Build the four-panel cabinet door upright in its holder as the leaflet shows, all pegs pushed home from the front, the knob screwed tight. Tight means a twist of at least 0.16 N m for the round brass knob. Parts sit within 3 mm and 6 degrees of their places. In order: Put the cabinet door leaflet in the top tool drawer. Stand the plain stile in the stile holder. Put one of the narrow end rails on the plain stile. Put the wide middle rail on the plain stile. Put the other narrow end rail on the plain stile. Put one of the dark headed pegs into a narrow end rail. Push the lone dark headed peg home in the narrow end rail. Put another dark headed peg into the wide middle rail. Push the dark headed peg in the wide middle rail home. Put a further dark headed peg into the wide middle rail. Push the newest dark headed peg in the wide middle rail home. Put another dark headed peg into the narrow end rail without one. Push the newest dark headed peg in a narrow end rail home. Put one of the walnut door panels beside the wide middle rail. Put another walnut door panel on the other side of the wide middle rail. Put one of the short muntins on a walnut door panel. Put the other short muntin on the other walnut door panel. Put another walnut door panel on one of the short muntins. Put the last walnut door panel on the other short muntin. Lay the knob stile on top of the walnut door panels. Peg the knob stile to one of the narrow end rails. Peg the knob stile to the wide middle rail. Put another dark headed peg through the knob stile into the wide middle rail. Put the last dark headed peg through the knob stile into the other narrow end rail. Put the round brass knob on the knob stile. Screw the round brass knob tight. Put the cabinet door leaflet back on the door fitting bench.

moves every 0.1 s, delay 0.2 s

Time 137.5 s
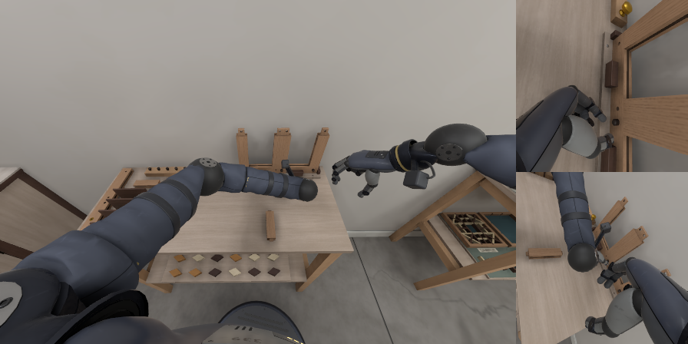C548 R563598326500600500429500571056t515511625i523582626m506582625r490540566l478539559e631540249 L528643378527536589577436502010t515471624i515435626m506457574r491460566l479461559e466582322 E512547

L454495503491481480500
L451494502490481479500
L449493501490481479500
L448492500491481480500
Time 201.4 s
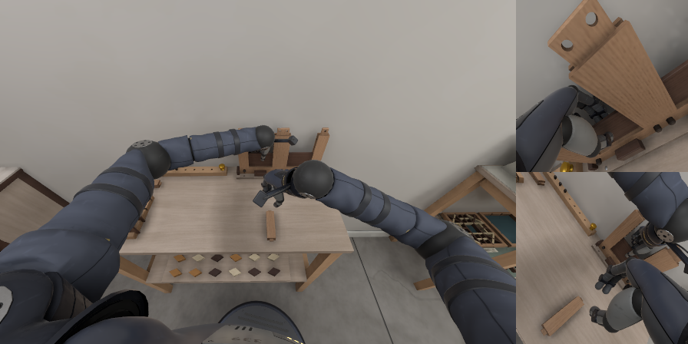C548 R511612326500600500458500591030t515526624i523570625m506570625r490540566l479539559e594593284 L505627391495599510500510400016t515469624i524437625m506437626r490460564l479461557e434573328 E512547

L500482499
R502500502499503500500 L500476492
R506499506496508501500 L500475479
R511499510494514501500 L500479468500501500500e486491499
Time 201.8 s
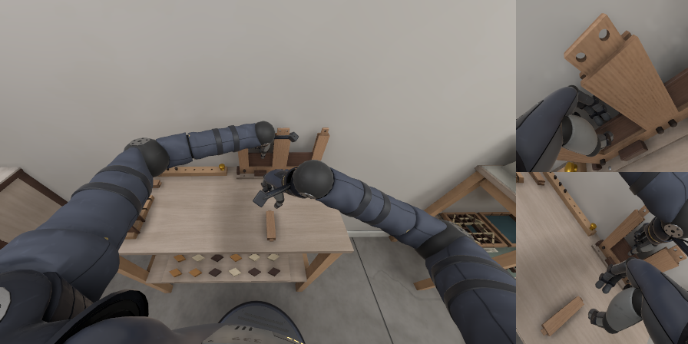C548 R511613327500600500460500592033t515523624i523572625m506571626r490540566l479539560e594593284 L505620390495599510500510400016t515468624i524437625m506437626r490460566l479461559e433570328 E512547

R515498514492519501500 L500487460499504500500e484493498
R519498518490524502500 L501496462498510500500e484497497
R522498521488527502500 L503506471497517500500
R523498522487528502500e495493507 L503513476496522500500
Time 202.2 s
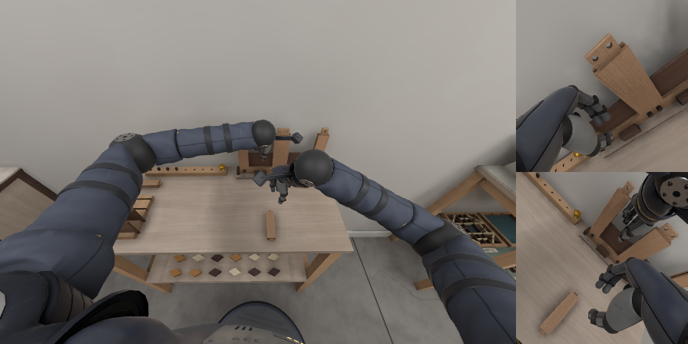C548 R516612331497599490481509598033t515523624i523572625m506571626r490540566l479539560e593592285 L505614377496599510495510401016t515468624i524437625m506437626r490460566l479461559e428568328 E512547

R523498522487528502500e498485509 L503517476496526499500
R523498521488528501500e503475511 L503518474496528499500
R523498520488529501500e506469511 L504519473496529499500
R523498520489528502500e506468510 L504518473496530499500
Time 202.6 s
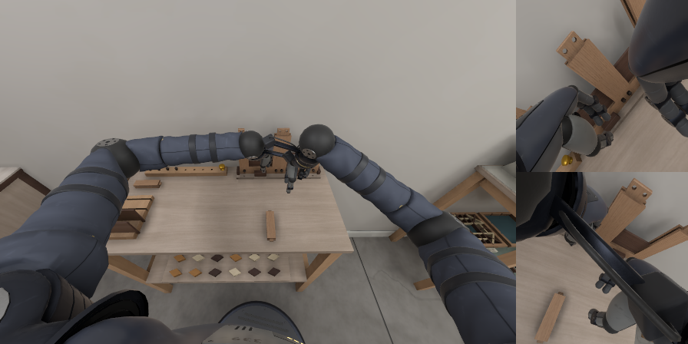C548 R527611341484595473527531591033t515523624i523572625m506571626r490540566l479539560e592586289 L507621364499600505456504410016t515468624i524437625m506437626r490460566l479461559e416570324 E512547

R521498518490525502500e505470508 L504518473496529499500
R517498515491520501500e502476506 L504519473496529499500
R513499511493515501500e500485504 L504518474496529498500
R508500506496509501500e500493502 L504518474496529498500
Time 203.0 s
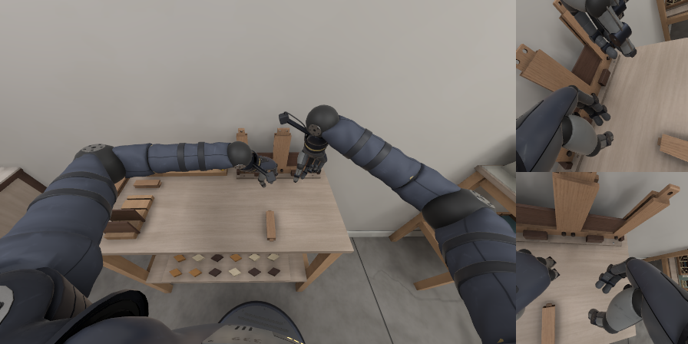C548 R535610348471590468555544571033t515523624i523572625m506571626r490540566l479539560e594576292 L508628353501600500425501433016t515468624i524437625m506437626r490460566l479461559e411571322 E512547

R503499502499504500500 L504518474496529499500
L504517476496527499500
R499500500 L503515479497524499500
R500500500 L503512482498520499500
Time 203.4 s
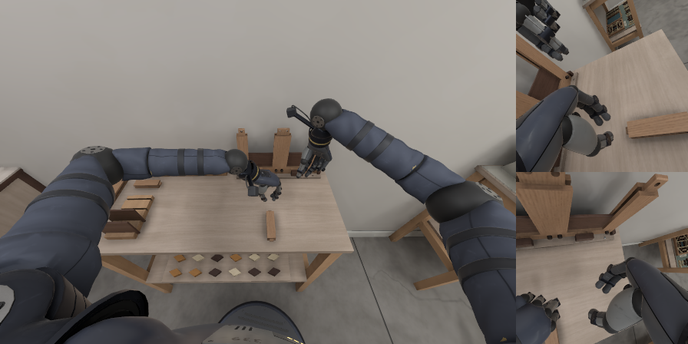C548 R538610350466588467563548562033t515523624i523572625m506571626r490540566l479539560e594571293 L510636341501600494404499472016t515468624i524437625m506437626r490460566l479461559e410571321 E512547

L503509486498516499500
L502506491498510500500
hold
hold
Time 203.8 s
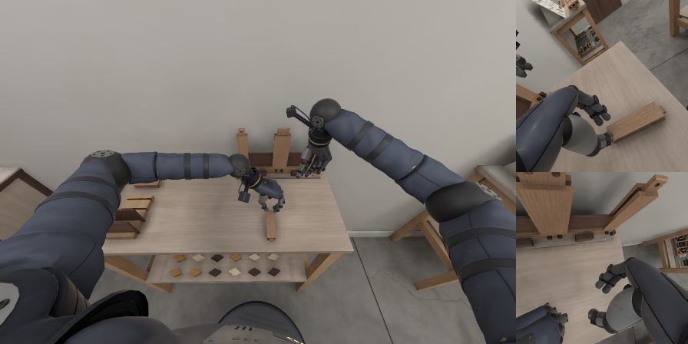C548 R538610350466588467563547562033t515523624i523572625m506571626r490540566l479539560e594571293 L511641334500599490400500499016t515468624i524437625m506437626r490460566l479461559e412575321 E512547

hold
L500502500t500509500i500492500m500492499
L500505500t500514500i500487500m500487499
L499506500
L499506500501500500500m500494500
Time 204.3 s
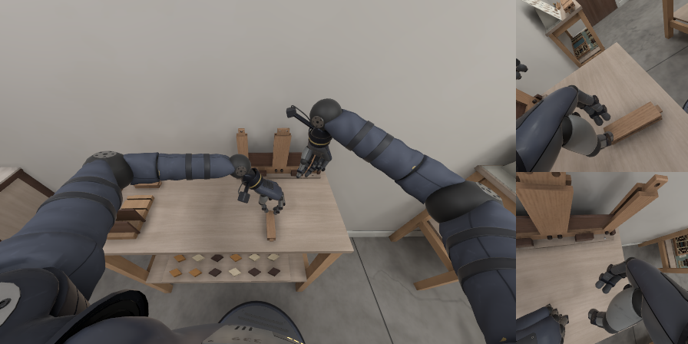C548 R538610350466588467563547562033t515523624i523572625m506571626r490540566l479539560e594571294 L511642334500599489400500500019t515470624i524436625m506436625r490460566l479461559e413576321 E512547

L500508500
L500512500
L500516500
L500518500
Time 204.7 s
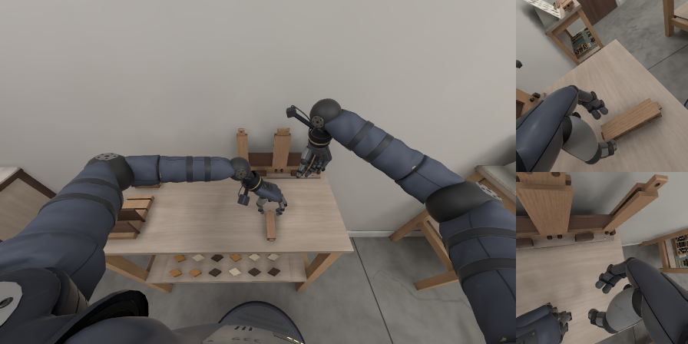C548 R538610350466588467563547562033t515523624i523572625m506571626r490540566l479539560e594571294 L511645334500599490400500500042t515482624i524425625m506425625r490460566l479461559e413577321 E512547

L500511500
hold
L500500500
hold
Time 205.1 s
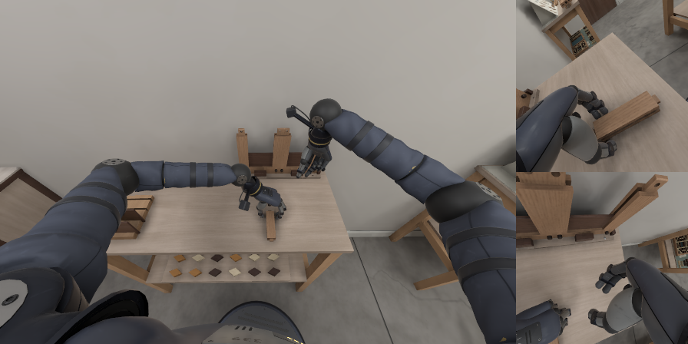C548 R538610350466588467563547562033t515523624i523572625m506571626r490540566l479539560e594571293 L511651334500599490400500500043t515482624i524424625m506425625r490460566l479461559e414581320 E512547

Lt500495500i500504500m500504500
Li500505500
Lt500495500i500505500m500504500
Lt500496500i500505500m500504500
Lt500496500i500505500m500504500
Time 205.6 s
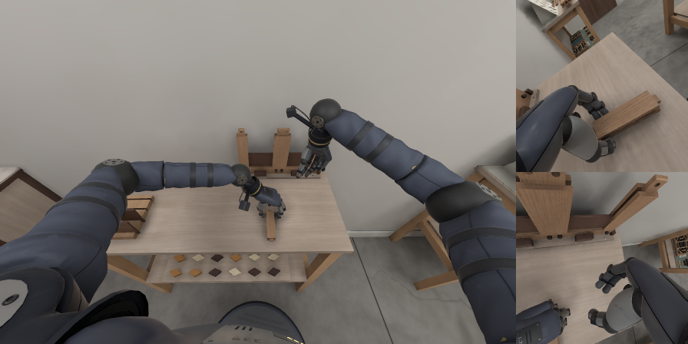C548 R538610350466588467563547562033t515523624i523572625m506571626r490540566l479539560e594571293 L511651334500599490400500500034t515478624i524429625m506428625r490460566l479461559e414581320 E512547

Lt500496500i500505500m500504500
Lt500496500i500505500m500504500
Lt500501500i500501500m500504500
Lt500498499i499502499m499500500
